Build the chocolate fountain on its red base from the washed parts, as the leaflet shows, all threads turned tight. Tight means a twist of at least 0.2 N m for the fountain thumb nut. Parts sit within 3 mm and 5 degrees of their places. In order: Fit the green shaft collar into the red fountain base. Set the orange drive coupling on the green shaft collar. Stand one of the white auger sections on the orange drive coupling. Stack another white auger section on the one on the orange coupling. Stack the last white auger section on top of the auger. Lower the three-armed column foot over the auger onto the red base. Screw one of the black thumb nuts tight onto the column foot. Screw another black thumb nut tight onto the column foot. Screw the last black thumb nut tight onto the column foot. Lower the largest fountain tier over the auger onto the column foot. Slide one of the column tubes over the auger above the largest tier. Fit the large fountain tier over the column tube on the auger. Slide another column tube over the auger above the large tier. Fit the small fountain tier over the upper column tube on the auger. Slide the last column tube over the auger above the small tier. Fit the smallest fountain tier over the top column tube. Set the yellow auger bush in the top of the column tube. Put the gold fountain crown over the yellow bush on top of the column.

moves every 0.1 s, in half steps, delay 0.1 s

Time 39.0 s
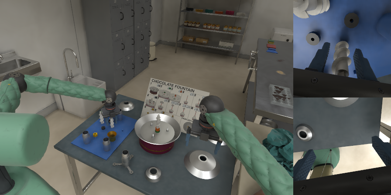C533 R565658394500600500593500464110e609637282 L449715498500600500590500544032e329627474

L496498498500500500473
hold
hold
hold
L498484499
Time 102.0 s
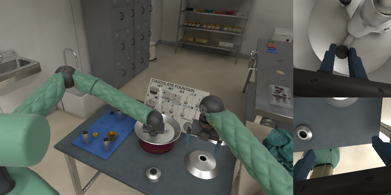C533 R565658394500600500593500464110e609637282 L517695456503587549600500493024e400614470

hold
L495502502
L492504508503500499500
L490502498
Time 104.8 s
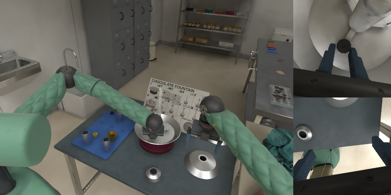C533 R565658394500600500593500464110e609637282 L517697453503586550600500493026e401614469

L507498525
L502498536
L499498532
L495498517
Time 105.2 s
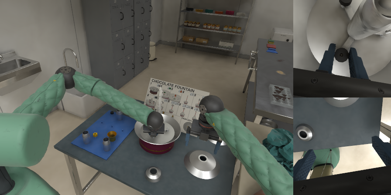C533 R565658395500600500593500464110e609637282 L517697459503587550600501493027e400615470

L490496493e503500499
L488496473
L489496460
L494496464
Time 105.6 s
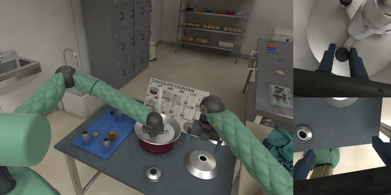C533 R565658394500600500593500464110e609637282 L516697455504586550600500493027e400614470

L503496479
L506496501
L507498525
L504498537
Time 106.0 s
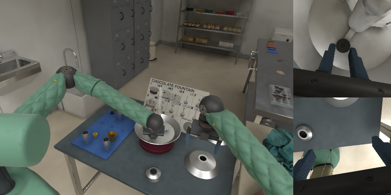C533 R564657394500600500593500464110e609637282 L517697455503587550600500494027e401614469

L498498534
L495498517
L490496493
L488494473
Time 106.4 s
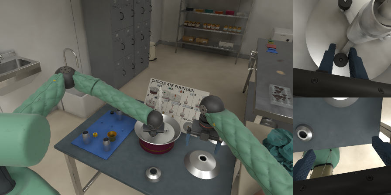C533 R565658394500600500593500464110e609637282 L517697459503587550600500493027e399615470

L489494460e515500496
L494496464e520498494
L502496481
L505496502
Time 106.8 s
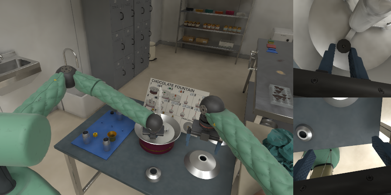C533 R565658394500600500593500464110e609636282 L517697453504586550600500493026e401613469

L507498525
L504498537
L500498535
L495496517
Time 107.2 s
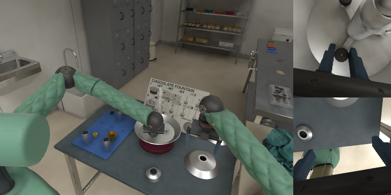C533 R565658395500600500593500464110e609637282 L517697459503587550600500493027e400614470

L490496493
L488496473
L489496460
L494496464
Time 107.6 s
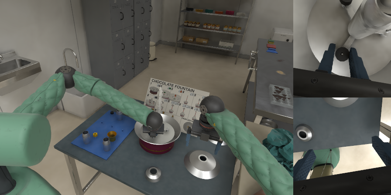C533 R565658394500600500593500464110e609637282 L516697455504586550600500493027e400614470

L502496481
L507496503
L507498525
L505498528
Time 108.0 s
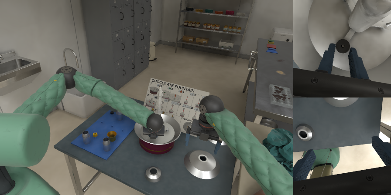C533 R564657394500600500593500464110e609636282 L517697455503587550600500494027e401614469

L504498517e507506499
Le508500497
hold
hold
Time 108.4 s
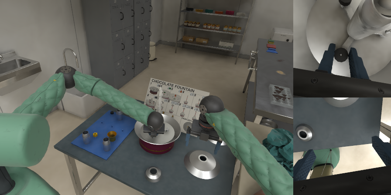C533 R565658394500600500593500464110e609637282 L517697457503587550600501494027e401614469

L500496511
L496496518
L493496506
L489498484
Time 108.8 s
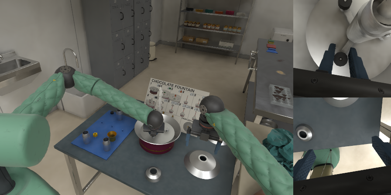C533 R565658394500600500593500464110e609637282 L517697459503587550600500493027e399614470

L488498467
L491496461
L499496471
L507496490
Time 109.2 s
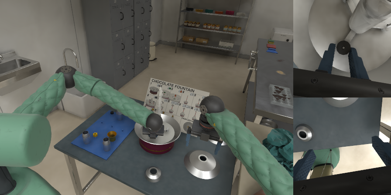C533 R565658394500600500593500464110e609637282 L517697453504586550600500493026e401614469

L507498514
L505498533
L502496536
L497496527
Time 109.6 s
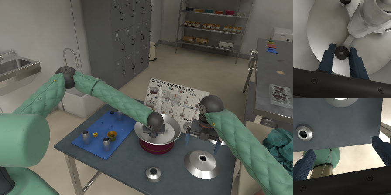C533 R564658395500600500593500464110e609637282 L517697458503587550600500494027e400615470

L491496505
L488496484
L488496467e512500497
L492496459e518498495
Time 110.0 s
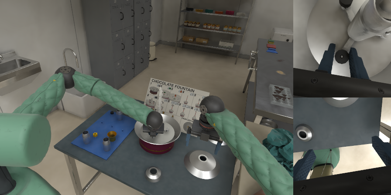C533 R565658394500600500593500464110e609637282 L516697456504586550600500493027e400614470

L498496471
L507496490
L507498514
L505498533
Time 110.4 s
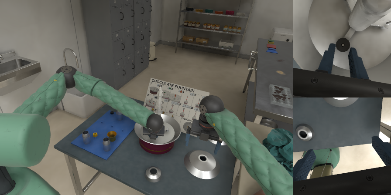C533 R564657394500600500593500464110e609637282 L517696454503587550600500494027e401614469

L501498538
L497498527
L491498505
L488496482
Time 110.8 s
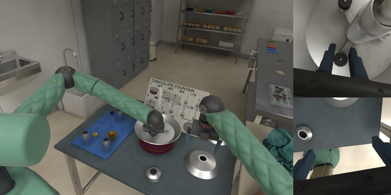C533 R565658394500600500593500464110e609637282 L517697459503587550600500493027e399614470

L488496467
L490496458
L499496471
L507496490
